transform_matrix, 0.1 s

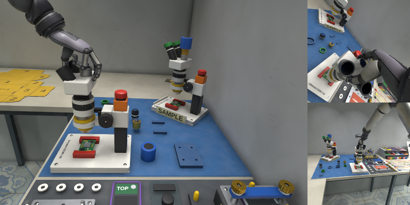R 502 -368 250, 0 -1 -100, 58 -81 1, 53, tips 13 5 105, 20 71 105, 6 71 105, -8 36 47. Base. Camera 176 -780 413, 78 46 -42, 53 -84 7
matrix: 0.811 0.585 0.003 0.502 0.585 -0.811 -0.013 -0.368 -0.005 0.013 -1.000 0.250; gripper: 0.053; thumb: 0.013 0.005 0.105; index: 0.020 0.071 0.105; middle: 0.006 0.071 0.105; ring: -0.008 0.036 0.047
base: 0.000 0.000 0.000

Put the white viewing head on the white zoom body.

matrix: 0.811 0.585 0.004 0.502 0.585 -0.811 -0.013 -0.367 -0.005 0.013 -1.000 0.244; gripper: 0.038; thumb: 0.015 0.024 0.104; index: 0.020 0.062 0.105; middle: 0.005 0.062 0.103; ring: -0.008 0.035 0.048
